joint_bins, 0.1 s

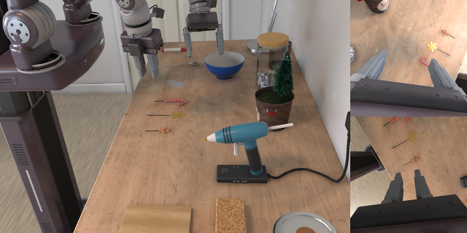R joints 6 6 20 123 21 32 81, 355 -178 202, 4 19 -98, 96 -27 -2, 28. L joints -4 28 26 89 53 40 68, 499 45 165, 11 -52 -85, -96 -29 5, 94. Torso joints 805. Camera 559 -1079 614, -13 84 -52, 99 11 -8

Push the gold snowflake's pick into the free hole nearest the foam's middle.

123 131 130 126 125 126 120 75 128 133 129 122 134 128 126 255 128
